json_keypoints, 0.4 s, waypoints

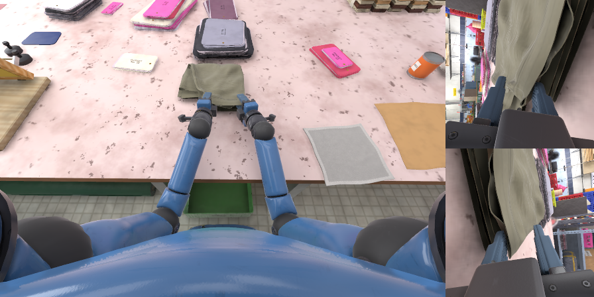R 665 -76 66, 92 28 -29, 30 1 95, 40. L 671 62 69, 94 -8 -34, -34 -1 -94, 40. Base. Head 0 60. Camera 97 0 650, 50 0 -87, 0 -100 0
{"right": {"points": [555.5, -109.9, 100.3, 656.5, -76.5, 37.3, 674.3, -76.2, 94.4]}, "left": {"points": [558.7, 71.7, 110.3, 660.9, 62.0, 41.3, 681.4, 62.9, 97.7]}, "base": [0.0, 0.0, 0.000], "head": [0.001, 1.050]}

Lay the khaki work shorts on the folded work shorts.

{"right": {"points": [562.8, -109.8, 101.7, 663.8, -76.4, 38.7, 681.6, -76.1, 95.8]}, "left": {"points": [558.9, 71.7, 112.3, 661.1, 62.0, 43.4, 681.6, 62.9, 99.8]}, "base": [0.1, 0.0, 0.000]}
